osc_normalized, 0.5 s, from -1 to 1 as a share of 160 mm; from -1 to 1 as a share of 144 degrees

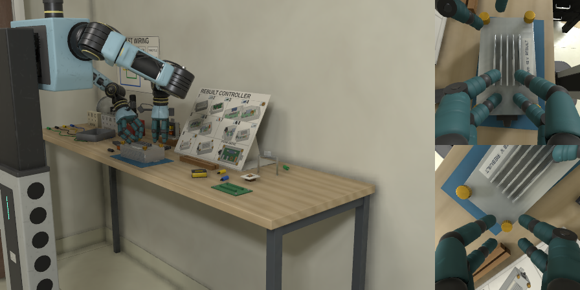R 417 -75 88, -1 5 -100, 73 68 2, 28, tips 19 -22 131, 19 22 131, -19 22 131, -19 -23 131. L 378 48 77, 0 -57 -82, -100 1 0, 16, tips 18 16 131, 19 -16 131, -19 -15 131, -19 16 131. Base. Camera -717 -1578 461, 68 70 -21, 72 -69 -1

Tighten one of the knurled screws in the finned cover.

[0.057, 0.025, 0.026, -0.018, -0.133, 0.380, 0.51, 0.000, 0.000, 0.000, 0.000, 0.000, 0.000, 0.000, 0.000, 0.000, 0.000, 0.000, 0.000, -0.002, 0.002, 0.001, 0.000, 0.000, 0.000, 0.71, 0.000, 0.000, 0.000, 0.000, 0.000, 0.000, 0.000, -0.008, 0.000, 0.000, 0.000, 0.000, 0.000, 0.000, 0.000]
